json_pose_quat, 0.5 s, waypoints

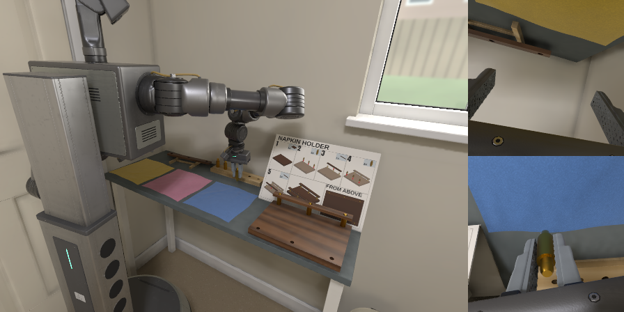R 379 -369 92, 13 -2 -99, 5 100 -2, 18. L 425 187 115, 85 -15 -50, 14 99 -6, 110. Base. Camera -560 -684 576, 88 31 -37, 35 -94 3
{"right": {"position": [0.379, -0.369, 0.092], "rotation": [0.063, 0.026, 0.998, -0.010], "gripper": 0.018}, "left": {"position": [0.425, 0.187, 0.115], "rotation": [0.498, 0.049, 0.864, -0.060], "gripper": 0.110}, "base": [0.000, 0.000, 0.000]}

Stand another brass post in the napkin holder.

{"right": {"position": [0.224, -0.503, 0.091], "rotation": [0.062, 0.058, 0.996, -0.008], "gripper": 0.000}, "left": {"position": [0.424, 0.187, 0.116]}}
